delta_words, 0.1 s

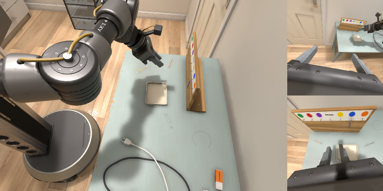R 63 479 477, 62 78 8, 15 -1 -99, 26. L -225 311 848, 74 62 -26, -33 0 -95, 110. Base. Camera 642, 0 84 55, 100 0 0

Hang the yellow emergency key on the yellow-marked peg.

R left 33 down 9 away 43 ccw 9 tipleft 2 L right 0 B500500500
